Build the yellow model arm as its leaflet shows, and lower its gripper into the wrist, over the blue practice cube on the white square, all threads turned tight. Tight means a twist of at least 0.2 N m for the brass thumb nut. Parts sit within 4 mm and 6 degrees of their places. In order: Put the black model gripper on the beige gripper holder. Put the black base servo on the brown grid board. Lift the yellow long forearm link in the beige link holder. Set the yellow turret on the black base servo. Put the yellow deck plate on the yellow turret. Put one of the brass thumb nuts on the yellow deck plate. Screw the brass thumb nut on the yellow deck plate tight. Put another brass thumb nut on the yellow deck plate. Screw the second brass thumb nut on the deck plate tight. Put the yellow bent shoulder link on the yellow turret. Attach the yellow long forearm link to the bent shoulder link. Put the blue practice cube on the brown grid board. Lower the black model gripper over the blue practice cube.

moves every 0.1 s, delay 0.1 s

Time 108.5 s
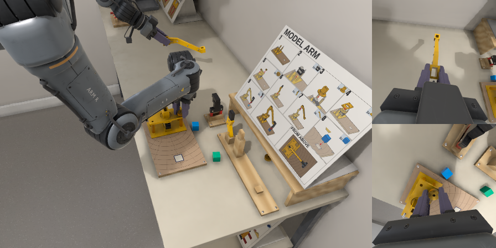C545 R497679440500600500575500434025e457616365 L482655528573567513518500402022e395548548

R500500500500551500500
R500500500500550501500
R500500500500550501500
R500500500500550500500
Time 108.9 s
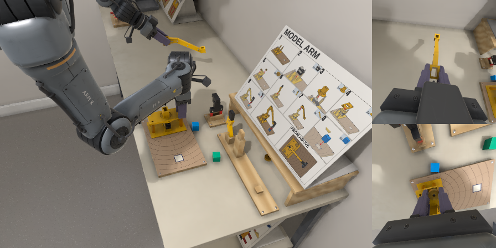C545 R497679441500600500506500400025e454617363 L482655528573567513518500402022e395548548

R500500500500551500500
R500500500501550500500
R500500500501550500500
R500500500500550500500
